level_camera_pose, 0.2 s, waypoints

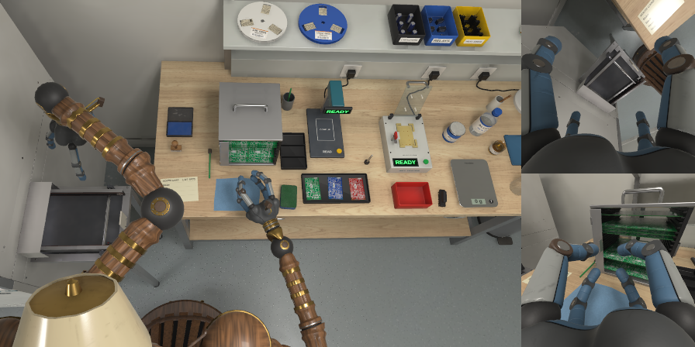R 55 1431 558, -44 -3 90, 61 72 33, 54, tips 0 -37 179, 36 0 179, 0 36 179, -36 0 179. L -481 1237 588, 0 100 0, 100 0 3, 195, tips 0 110 179, 110 0 179, 0 -110 179, -110 0 179. Camera 1574, 7 92 38, 100 -7 0
R514858389456497590561572533054t500500500i500500500m500500500r500500500 L380809397500600500600500503195t500500500i500500500m500500500r500500500

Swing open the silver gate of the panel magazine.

R509861393449504586562571534054i501500501m500501501
